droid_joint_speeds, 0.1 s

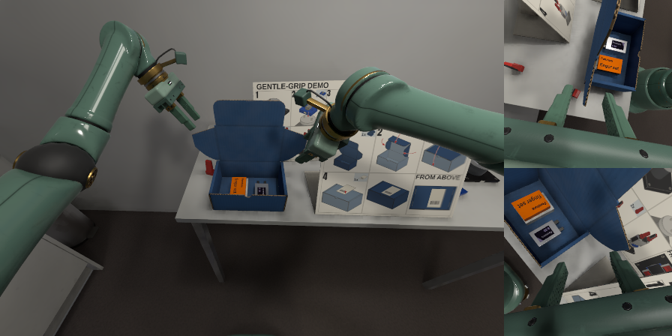R joints 91 44 -76 118 95 -97 33, 515 -137 215, 51 19 -84, 82 -39 41, 61. L joints 80 18 -30 55 125 -141 -10, 612 172 238, -1 -51 -86, -100 3 -1, 44. Torso joints 352. Base. Head 0 45. Camera 143 0 512, 71 0 -70, 0 -100 0

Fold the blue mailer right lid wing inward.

[0.00, 0.00, 0.00, 0.00, 0.00, 0.00, 0.00, 0.45, -0.17, -0.02, 0.02, 0.18, -0.13, 0.12, -0.02, 0.60, 0.000, 0.000, 0.000, 0.00, 0.00, 0.00]
